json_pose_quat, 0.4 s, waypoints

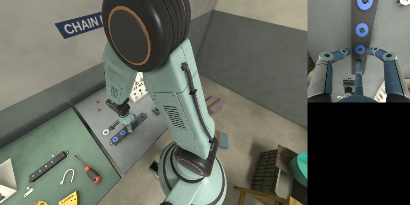R 322 74 50, -1 -1 -100, 90 -43 0, 41, tips 0 -29 147, 24 14 146, -25 14 147. Base. Camera 24 159 672, 41 -41 -82, -71 -71 0
{"arm": {"position": [0.322, 0.074, 0.050], "rotation": [0.002, 0.845, 0.535, -0.007], "gripper": 0.041, "thumb": [0.000, -0.029, 0.147], "index": [0.024, 0.014, 0.146], "middle": [-0.025, 0.014, 0.147]}, "base": [0.000, 0.000, 0.000]}

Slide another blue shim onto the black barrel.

{"arm": {"position": [0.323, 0.079, 0.046], "rotation": [0.001, 0.844, 0.537, -0.002]}}
